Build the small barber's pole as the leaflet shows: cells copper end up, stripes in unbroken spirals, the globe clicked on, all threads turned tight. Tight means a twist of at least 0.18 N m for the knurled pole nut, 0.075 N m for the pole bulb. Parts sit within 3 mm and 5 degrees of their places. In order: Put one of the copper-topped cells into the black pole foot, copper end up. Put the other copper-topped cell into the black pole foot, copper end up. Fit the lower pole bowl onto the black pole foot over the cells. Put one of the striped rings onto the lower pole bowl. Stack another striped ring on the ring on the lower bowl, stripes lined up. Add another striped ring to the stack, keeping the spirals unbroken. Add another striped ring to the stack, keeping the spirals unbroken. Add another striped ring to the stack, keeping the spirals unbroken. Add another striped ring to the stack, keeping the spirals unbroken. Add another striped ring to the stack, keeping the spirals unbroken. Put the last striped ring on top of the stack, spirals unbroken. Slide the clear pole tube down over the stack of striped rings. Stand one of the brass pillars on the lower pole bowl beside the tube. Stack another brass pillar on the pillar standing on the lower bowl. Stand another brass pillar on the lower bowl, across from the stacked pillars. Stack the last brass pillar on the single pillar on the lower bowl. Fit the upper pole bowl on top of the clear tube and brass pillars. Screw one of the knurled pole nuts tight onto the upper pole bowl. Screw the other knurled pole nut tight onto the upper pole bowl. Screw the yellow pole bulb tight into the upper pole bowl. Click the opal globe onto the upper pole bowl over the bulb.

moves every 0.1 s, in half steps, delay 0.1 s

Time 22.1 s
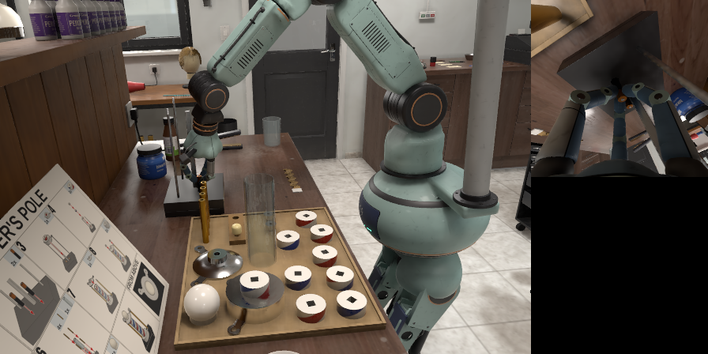C523 R454606500480595526440468573008t500489646i511507646m489507646e532490496

R500522500
R500518500
hold
R500502500
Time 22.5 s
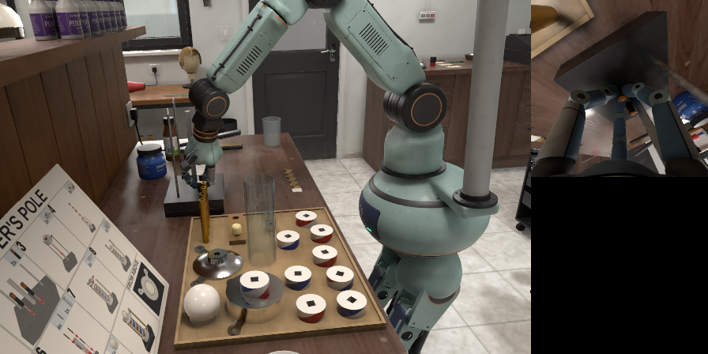C523 R454611500481595526440468573008t500489646i511507646m489507646e530492496

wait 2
Rt500505497i491496495m508497496
Rt500499500i499500500m501500500
Rt500498500i502501500m498501500
Rt500496500i503502500m497502500
Rt500488500i509505500m491505500
Rt500477500i520511500m480511500
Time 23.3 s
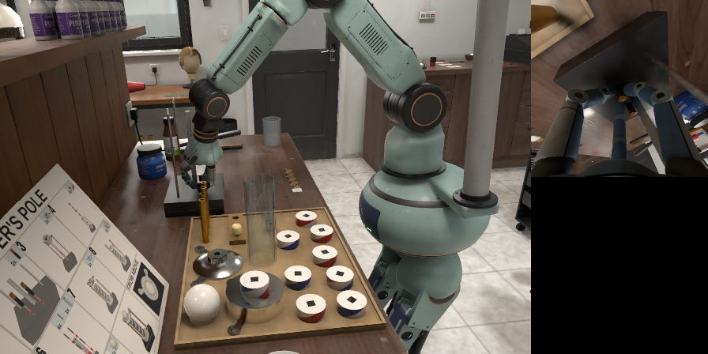C523 R454611500480595526440468573015t500486646i514508646m486509646e530492496

Rt500470500i527516500m473516500
Rt500467500i522512500m479512500
Rt500469501
Rt500471501
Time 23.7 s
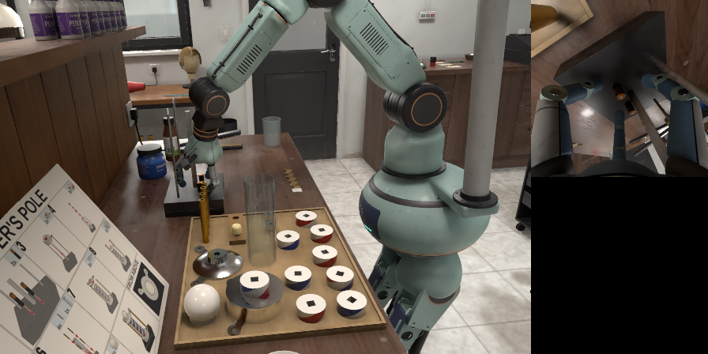C523 R454610500480595525440468573070t500463644i540523647m460523646e530492496

Rt500474501
Rt500475501
Rt500475501
Rt500475501
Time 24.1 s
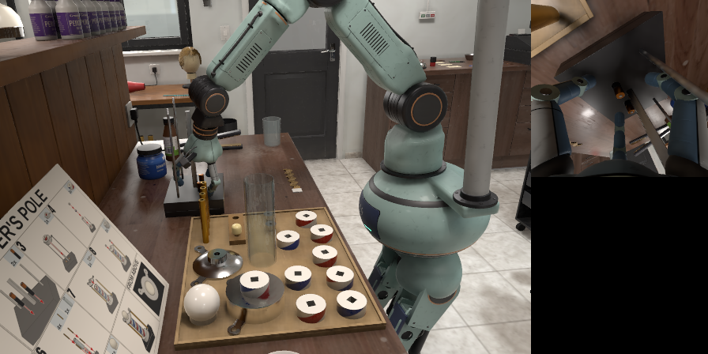C523 R454609500481595524440469574079t500454644i543524646m458524646e530492496

hold
Rt500475501
R502500498
R502474498504498500500
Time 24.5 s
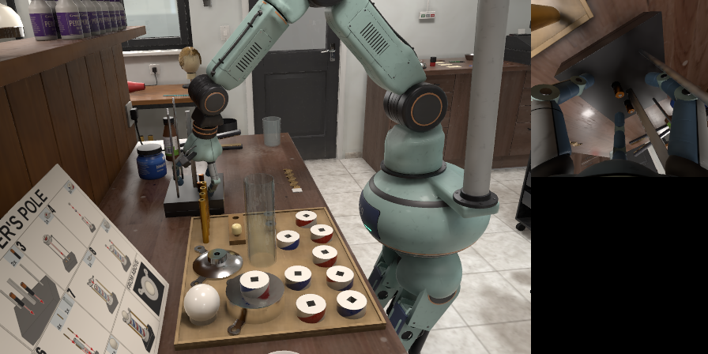C523 R454608500481595524440469574082t500450645i543524646m458524646e530492496

R504444496504494500500
R508414492502488500500t500508501
R517402479500484498500t500519501
R526404463500482496500t500518501
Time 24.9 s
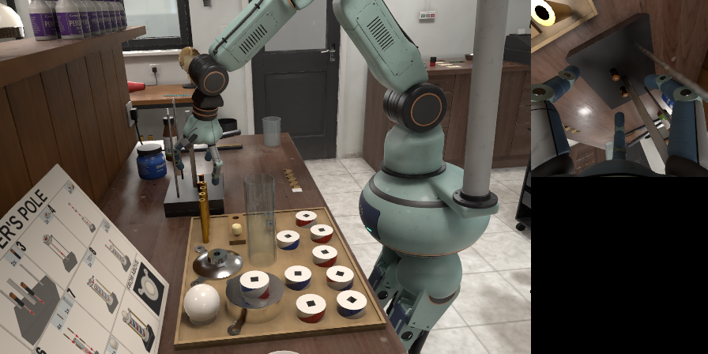C523 R455595499481595523435470570090t500435646i539526647m458524646e537487497

R535414446500480496500t500511500i505499500
R547436436500480496500i502500500
R554454429498480496500
R558466421498478494500i500501500
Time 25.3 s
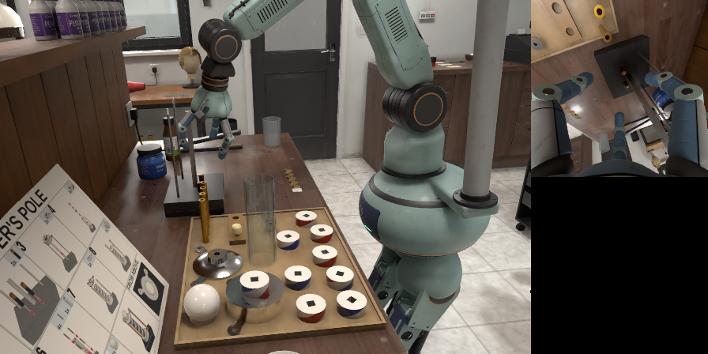C523 R464578486479596520425471560082t500450647i543524647m458524646e550479496

R556474417498478494500
R551478409498478496500
R547482407498478496500
R543486406498478496500
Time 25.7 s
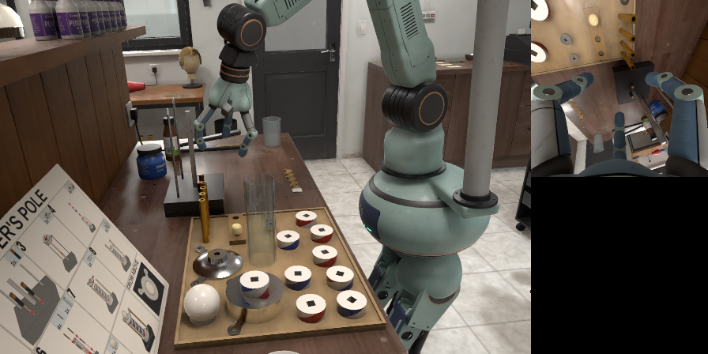C523 R475572468479596516415474546082t500450647i543525647m458524646e559475494

R539488404498476496500
R535490402496476496500
R533492402496478496500
R533492400498478496500
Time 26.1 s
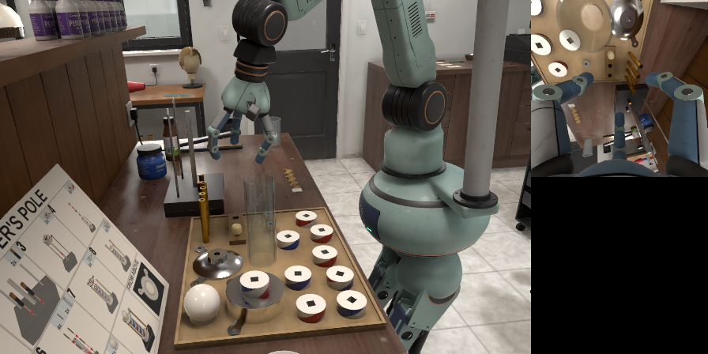C523 R484570446478597511408476531082t500450647i543525647m458524646e562475490

R533496400498476498500
R533500402496476498500
R533508404496478498500
R531520404498478498500
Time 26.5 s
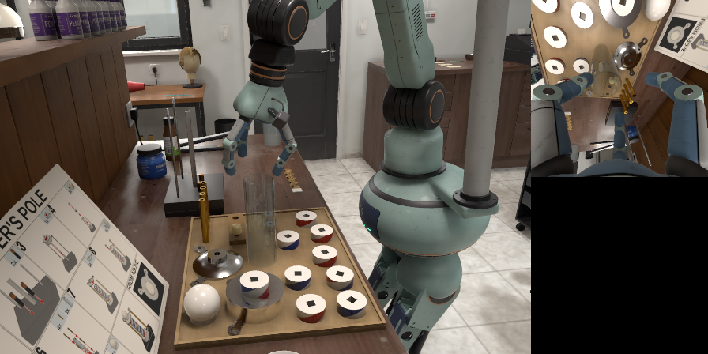C523 R491569424478597506404478515082t500450647i543525647m458524646e561477482

R527538410498478500500
R526556421496480500500
R523572435496482500500
R515586451498482500500
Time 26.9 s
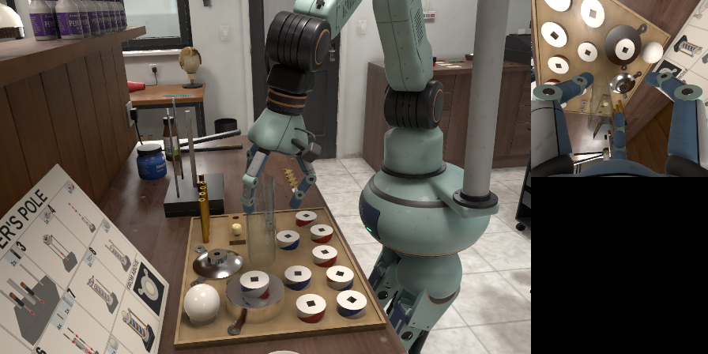C523 R498579405478598501402478500082t500450647i543525647m458524646e558482471

R510594467498482500500
R507598480498484500500
R503588490498488500500
R500568498498492500500
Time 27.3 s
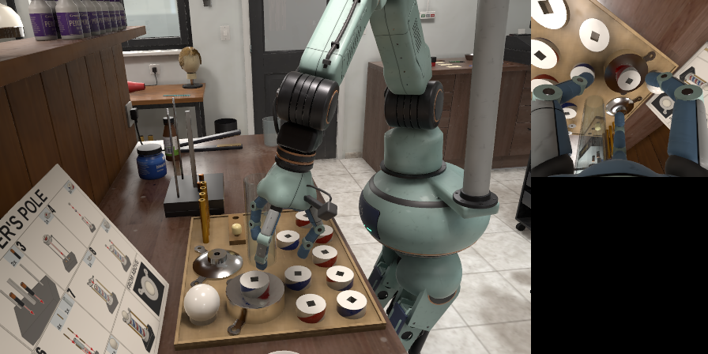C523 R500599398478598498403478487082t500450647i543525647m458524646e554489462

R500544502
R500520502
hold
hold
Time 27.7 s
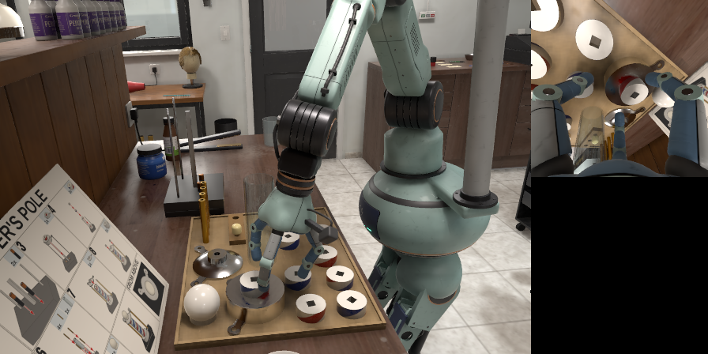C523 R500607398478598497404478485082t500450647i543525647m458524646e551492458

Rt500510500i511506500m490506500
Rt500521500i514508500m486508500
Rt500520500i513507500m487507500
Rt500513500i510506500m490505500
Ri508505500m492504500
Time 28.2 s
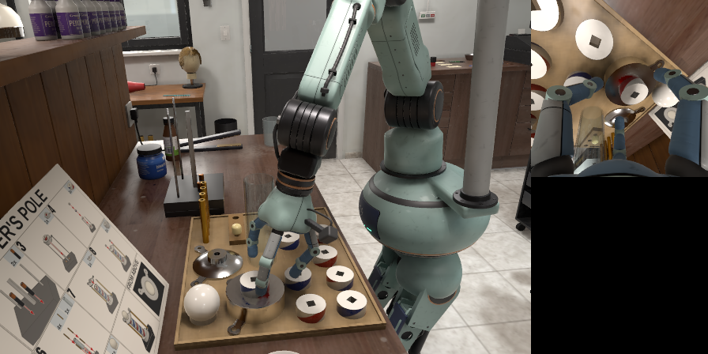C523 R500607398478598497404478485089t500468647i555532647m446531647e551492458

Rm494504500
hold
hold
hold
R500524500
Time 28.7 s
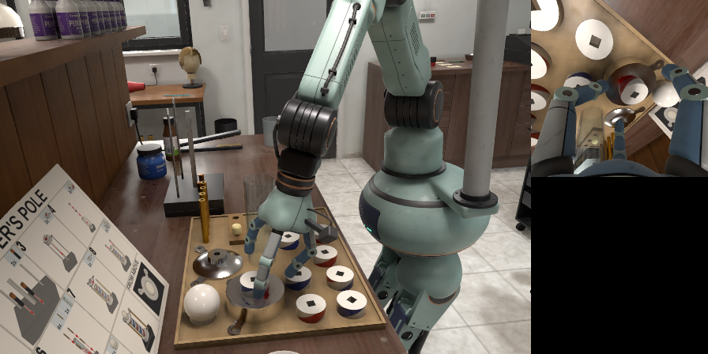C523 R500607398478598497404478485098t500473647i563536647m438536647e551492458

R502548500
R502556500498498502500
R502550500
R502532502
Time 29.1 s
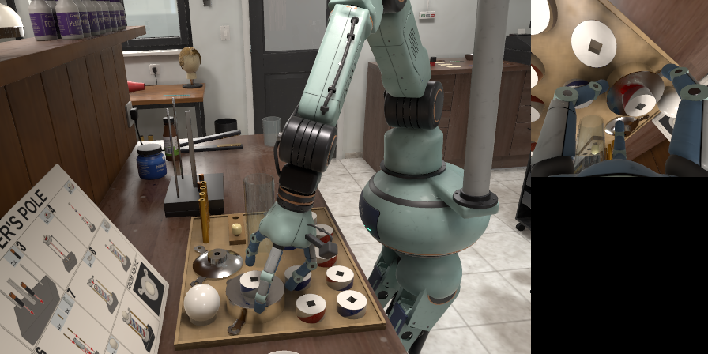C523 R500615398478597496404478485098t500473647i563536647m438536647e549495455

hold
hold
Rt500500499
Rt500502499i493496500m508495500
Rt500505500i486492502m514491502
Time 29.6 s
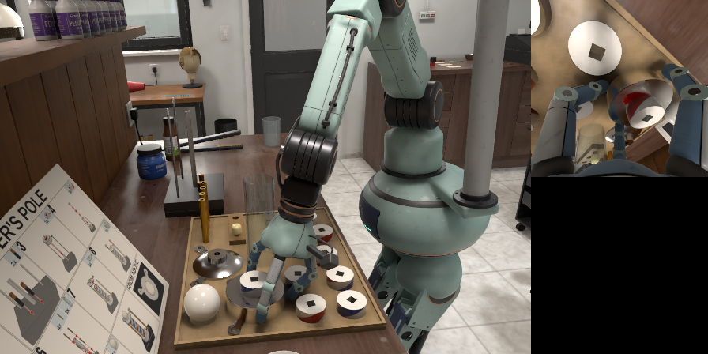C523 R500619399478597496404477485097t500474646i563536647m438536647e548497454

Rt500503500i487492501m514492501
Ri486492501m517491501
Ri481490501m520491501
Rt500501500i482492501
Rt500502500m518494501
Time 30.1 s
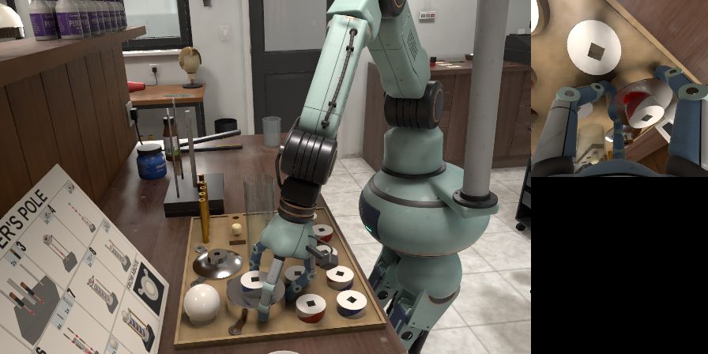C523 R500619399477597496404477485083t500476646i556529648m445529648e548497454

Rt500504500i482495501
Rt500505500
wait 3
R498482500
R498458500
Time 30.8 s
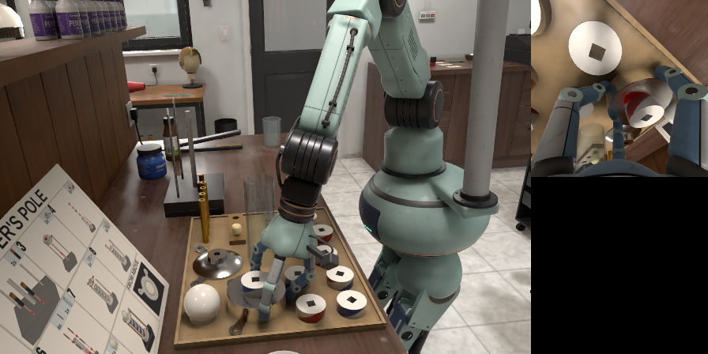C523 R501619399478597496404477485082t500477648i556530648m445528648e548497454

R498428502
R500408506
R499396510
R495392516
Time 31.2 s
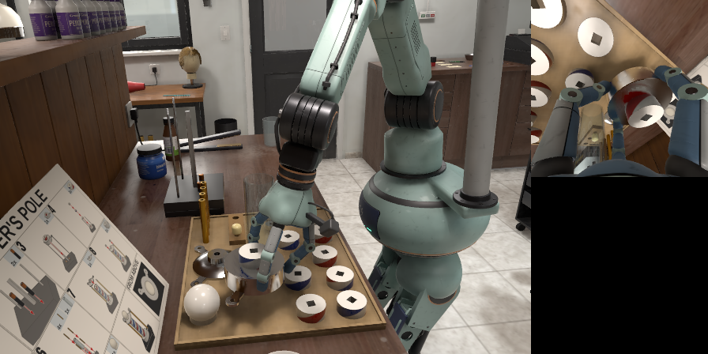C523 R500602399477597496404477485082t500477648i556530648m445528648e552491460

R489394527
R486396537
R482404547
R479410557
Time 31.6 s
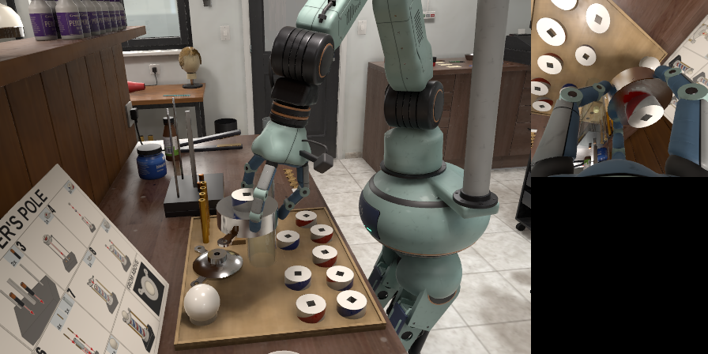C523 R498579406477597495404477485082t500477648i556530648m445528648e558482471

R473420567502502500500
R470428576
R468438584
R467448590
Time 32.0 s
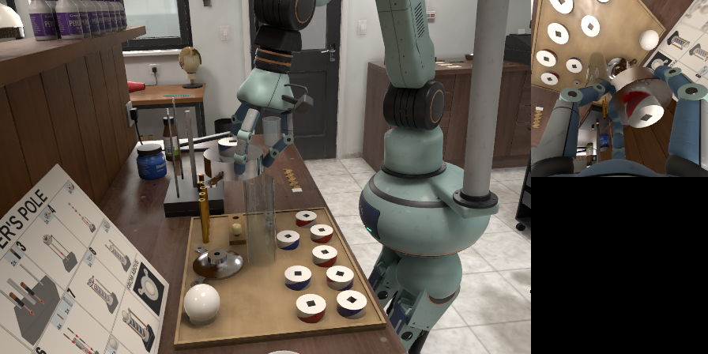C523 R491562421478597496404477485082t500477648i556530648m445528648e563476483

R463458596
R461466598
R461472600
R461476602
